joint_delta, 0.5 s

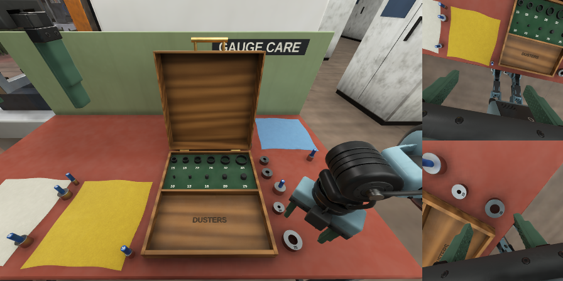R joints 133 57 -114 140 -88 77 -55, 328 -226 111, 0 0 -100, -70 -71 0, 70. L joints 3 139 55 105 -40 97 -129, 365 232 423, 0 0 -100, 0 -100 0, 110. Torso joints 442. Base. Head 0 41. Camera 177 0 513, 75 0 -66, 0 -100 0

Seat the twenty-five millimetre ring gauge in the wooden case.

R427495465496396464525497
